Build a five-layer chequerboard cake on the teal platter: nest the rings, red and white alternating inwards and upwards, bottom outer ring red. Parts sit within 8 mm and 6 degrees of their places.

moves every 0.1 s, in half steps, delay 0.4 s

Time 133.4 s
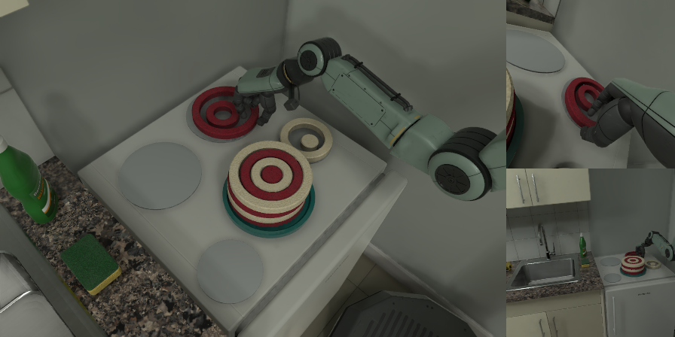C554 R508686424496600502410495544014t519533648i521580650m508552589r487548580e596630349

R500502500t500503500i500496500
Rt500503500i501496500
Rt500503500i501495500
Rt500499500i500499500
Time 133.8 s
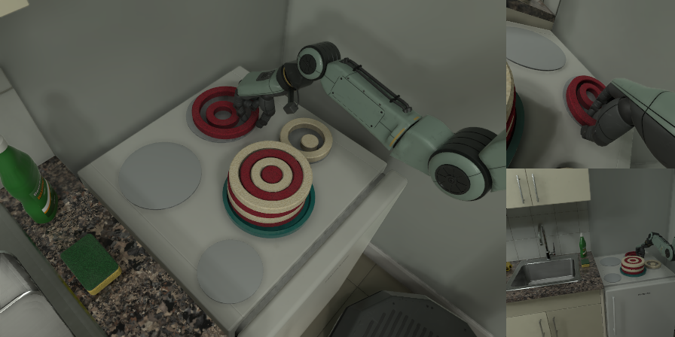C554 R508687424495600502410495544009t520536648i521576650m508552589r487548580e596630349

Rt500504499i500496499m500500499r500501499
Rt501508498i501492497m500500496r500500496
R502498499502500504500t501510497i501491497
R502492499503500505500m500500496r500500496
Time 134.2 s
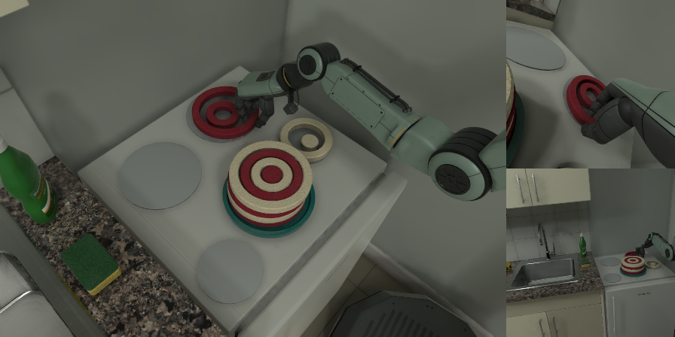C554 R508687424495600502410495544006t520538649i521573650m508553589r487548580e596630349

R502486499505500511500t501510497i502491497m500500496r500500497
R504478498507500514500m500500496r500500497
R505464497508500516500i502490497m500500496r500501497
R505446497508500516500t501508498i501489497m500500496r500501497
R510428488505496509500
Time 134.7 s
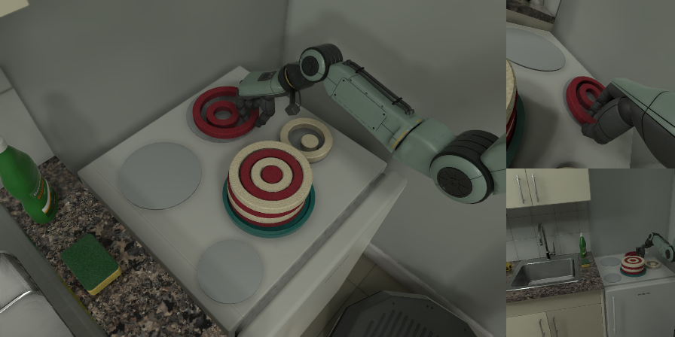C554 R507686424491599505411490544003t520540648i521572650m508553584r487548575e598632347

R514414475501492502500m500500497r500501497
R525418456500488500500m500501497r500501497
R533432436500486500500
R541450421499484498500m500501498r500501498
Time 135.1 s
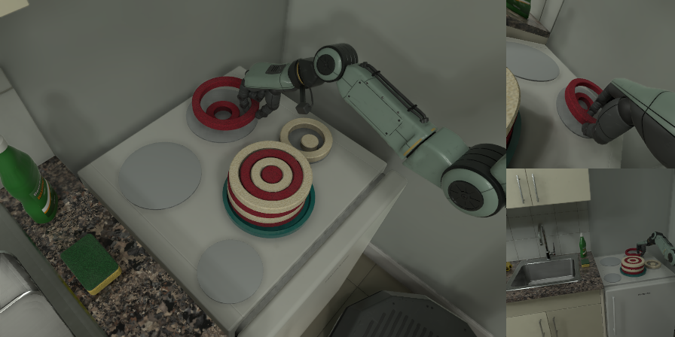C554 R509674422481598510412479542003t520540648i521572650m508553579r487549571e603635343

R544464415499484498500
R547476411499484498500
R548486408501482497500
R547496407501482497500
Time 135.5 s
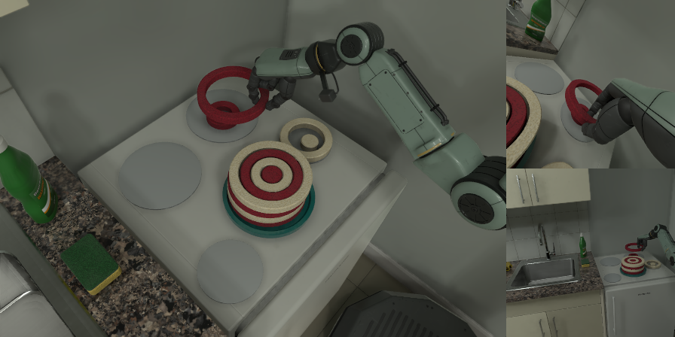C554 R516659409480598509408478533004t520540648i521572650m508554576r486550568e608638337

R545502408499484498500
R541508414499486498500
R537512423497488499500
R531514437497492499500
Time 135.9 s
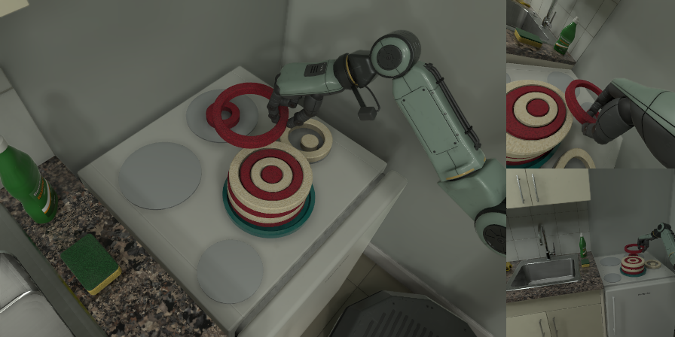C554 R526655389480598508404479521004t520540648i521572650m508554576r486551567e618642324

R523514452499494498500
R515512468
R508508480
R504504491498498501500
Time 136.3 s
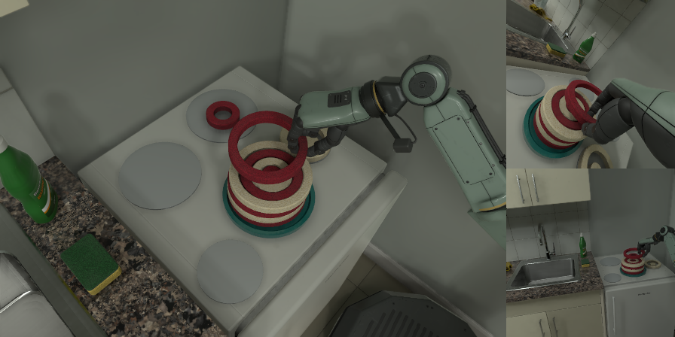C554 R534657372480598507403479513003t520541648i521572650m508554576r486551567e628644312

hold
hold
hold
R501512497496500497500
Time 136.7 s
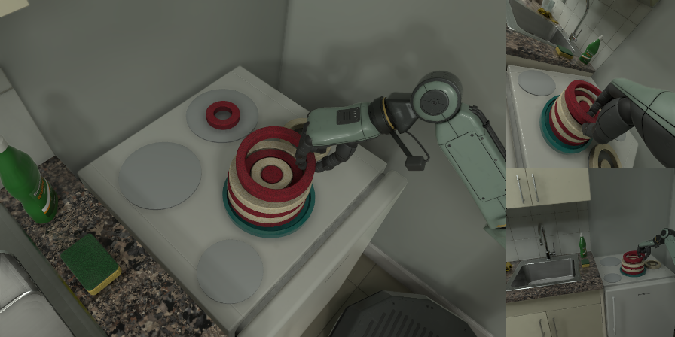C554 R537659367480598506403480511003t520541648i521572650m508554576r486551567e632644308

R500522496492500497500t501506499i501492498r500501500
R501518497t500502499i500497499r500501500
R500508500t500499500i500501500r500499500
R500506500r500499500
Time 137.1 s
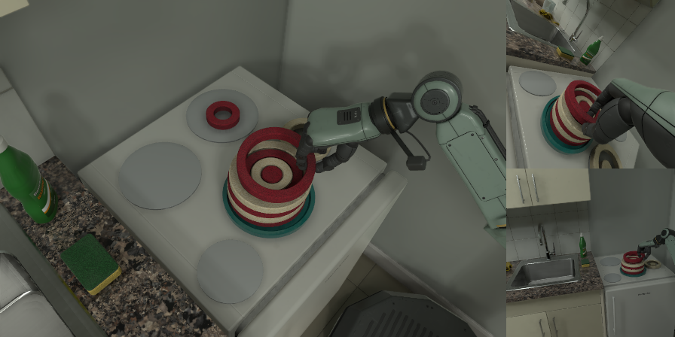C554 R537660367481598505403481511003t520541648i521572650m508554576r486551567e631644308

Rt500499500
R500502500t500499500i500501500
R500502500t500497500i499503500
Rt500495500i499504500
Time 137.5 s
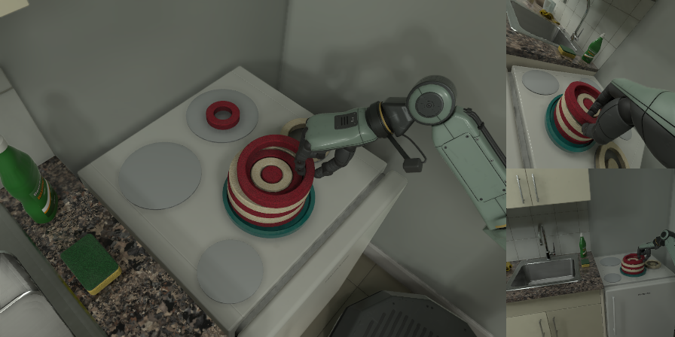C554 R537663367481598502402481511005t520540648i521574650m508554576r486551567e632644308

Rt500496500i499504499m500500502r500500502
Ri500503500r500499506
Rt500499501i500502500m500498508r500499506
R500498500m500498510r500499507
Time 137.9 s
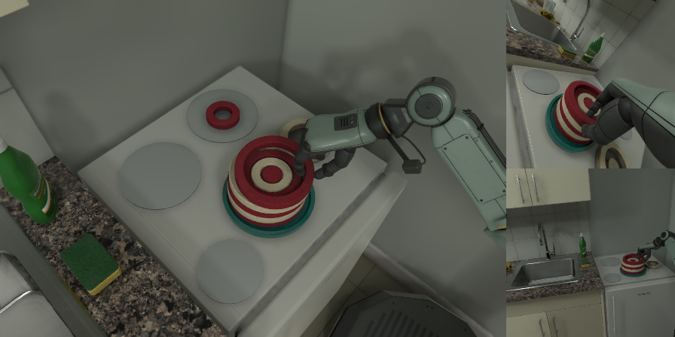C554 R537663367481598502402481511010t519536648i521576650m508554576r486551567e632644308

R500490500m500499508r500499506
R501480502m500501504r500499505
R504468507500498500500m500500503r500499503
R506460517501496497500m500500503
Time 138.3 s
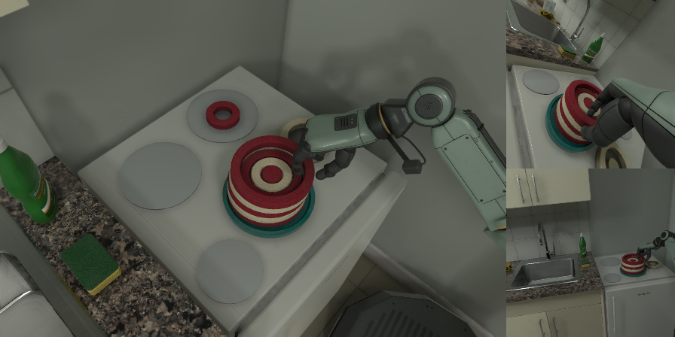C554 R537663367481598502402481511013t519534649i521579650m508552583r487550574e632644308

R514470545500490496500r500500501
R520488571499482494500
R527504587500476491500
R529514593502472490500
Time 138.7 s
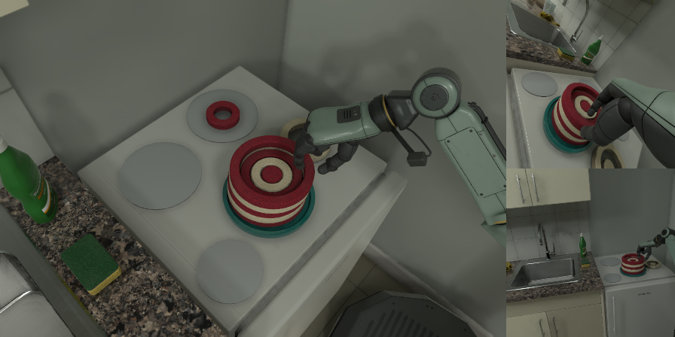C554 R538656369482598503402482510013t519534649i521579650m508552588r487548579e629644311

R530524590502470490500
R528532587503470489500
R527542583503470489500
R524550578501470488500
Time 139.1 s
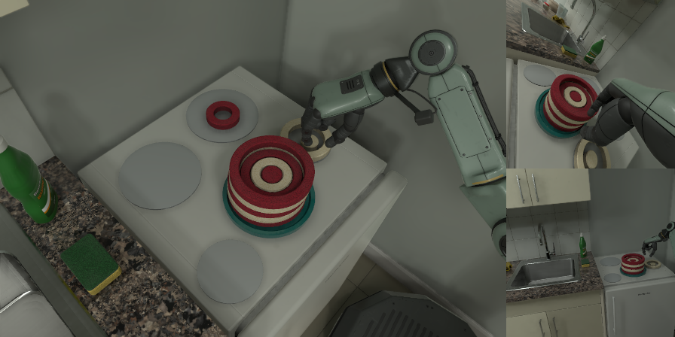C554 R543657386487599500401487492013t519534649i521579650m508552589r487548580e620642327

R520554566502474490500
R517554554503478492500
R513548538504484494500
R509538527503490496500
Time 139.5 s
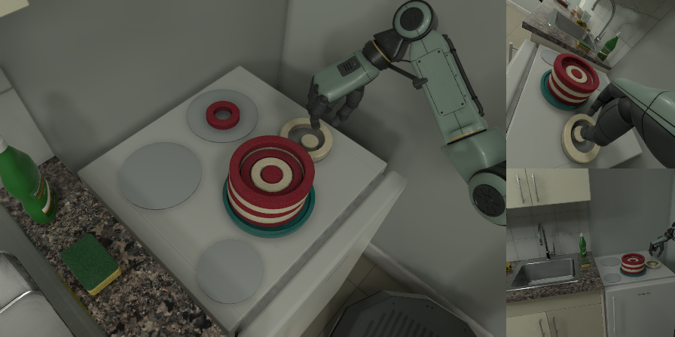C554 R550666405495600499405495469013t519534649i521579650m508552589r487548580e614636345

R506526517503494496500
R505516511
hold
R500502500
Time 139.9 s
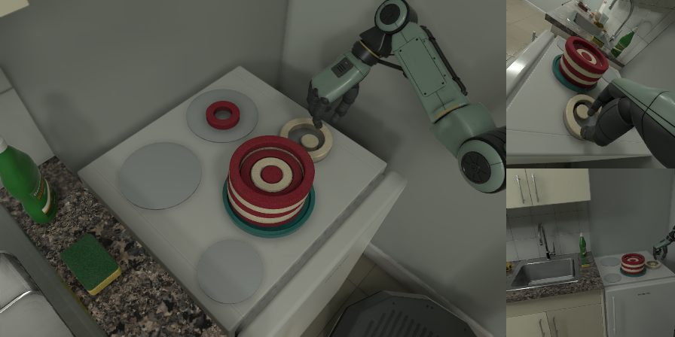C554 R553677414499600499410499457013t519534649i521579650m508552589r487548580e611632354

hold
hold
R500512500
R500526500
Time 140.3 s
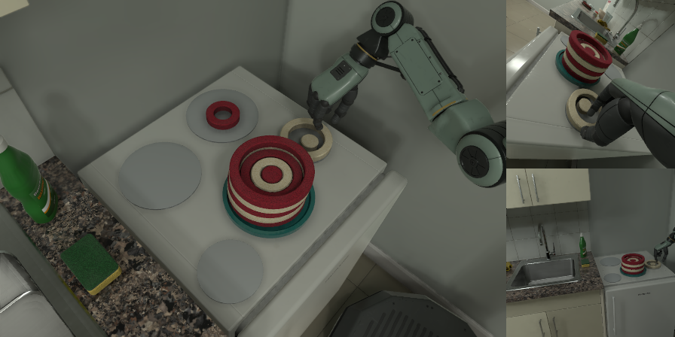C554 R554679416500600500410500456013t519534649i521579650m508552589r487548580e611631355

R500528500
R500522500
R500516500
R500512500t500502500i500498500
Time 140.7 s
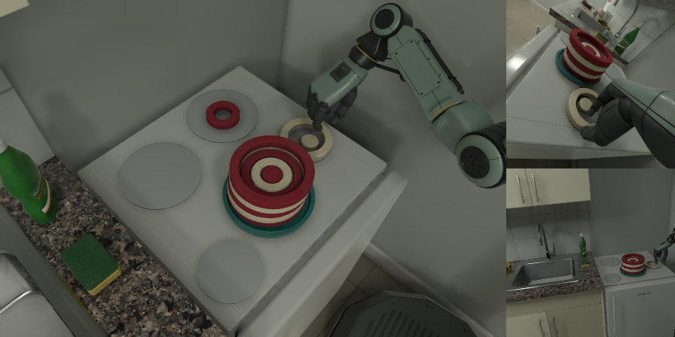C554 R554682416500600500410500456013t519534649i521579650m508552589r487548580e611632355

R500506500t500505500i500495500
R500502500t500505500i500495500
R500502500t500505500i500494500
R500502500t500505500i501494500
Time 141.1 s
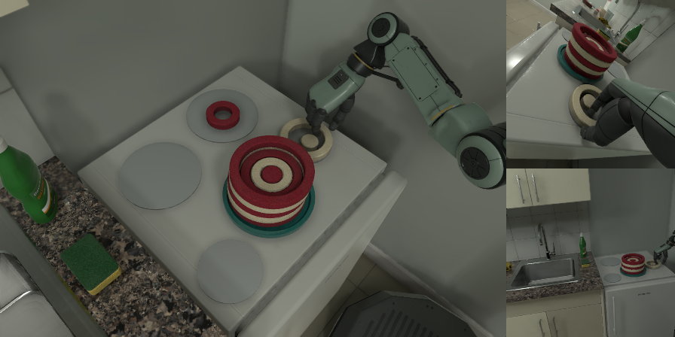C554 R554686416500600500410500456013t519534649i521579650m508552589r487548580e611632355

Rt500505500i500496500
Rt501503499i501496499
Rt501506497i501493497m500500497r500500497
Rt501508497i502491497m500500496r500500496
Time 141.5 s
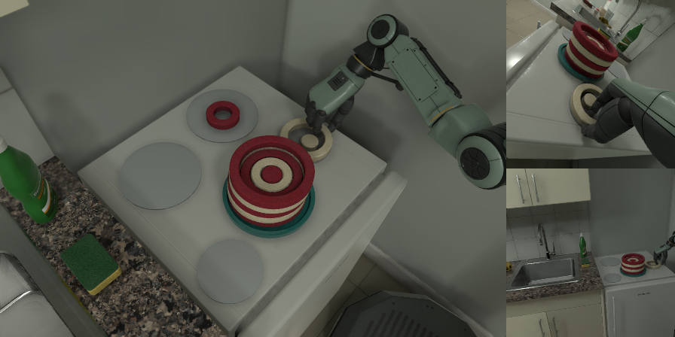C554 R554686416500600500410500456005t519539649i521573651m508552589r487548580e611632355

hold
R500492500t500510498i501491498m500500496r500500497
R500480500m500500496r500500497
R500464500m500500496r500500497
R499450498t501508498m500500496r500501497
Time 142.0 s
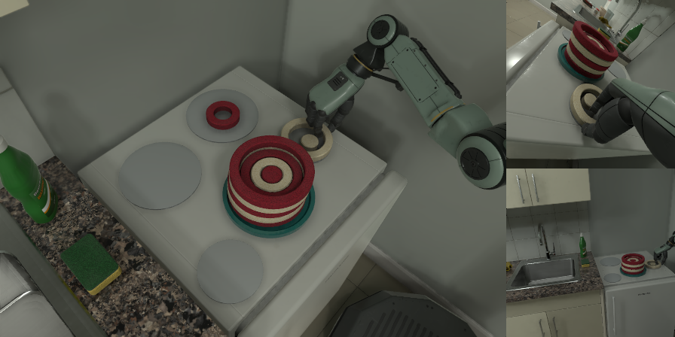C554 R554687416500600500410500456003t520540648i522572650m508553586r487549576e611632355

R499432498500502500500i502490497m500500496r500501497
R499418494500506500500
R494408480499512498500m500500497r500501497
R488406468499516498500
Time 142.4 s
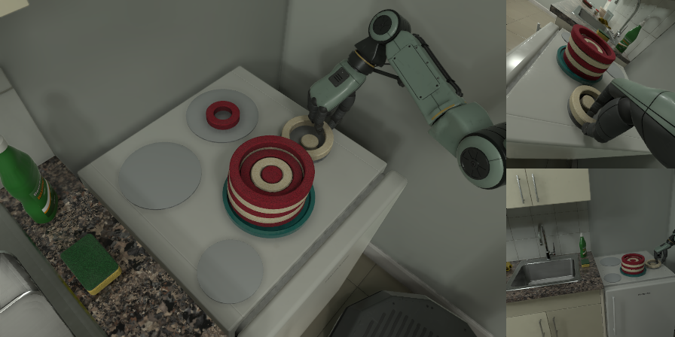C554 R554681416500600500410500456002t519541648i521572651m508553582r487549573e611632355

R478414453500518500500t502508498m500501498r500501498
R471424439498518501500
R464442424497520499500m500501499r500501499
R457460416499520498500
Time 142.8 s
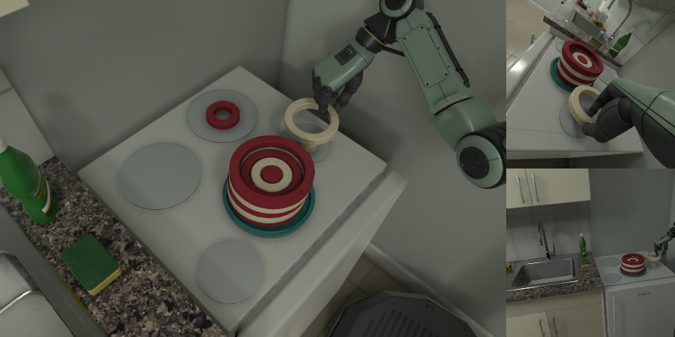C554 R553662413501600501408501462002t519541648i522572651m508553578r487550569e611632354

R452478410500520496500
R449492409500520496500
R453508416501516497500
R459518424499514498500
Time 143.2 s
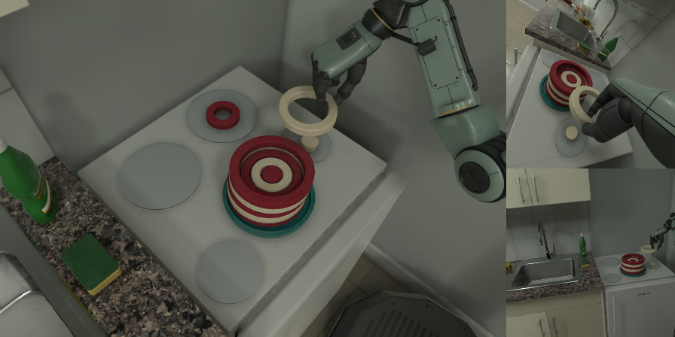C554 R546647399501600501403502476003t520541649i522572651m508554576r487551568e609635346

R467522440500510500500
R476522456500508500500
R485516471
R491510482
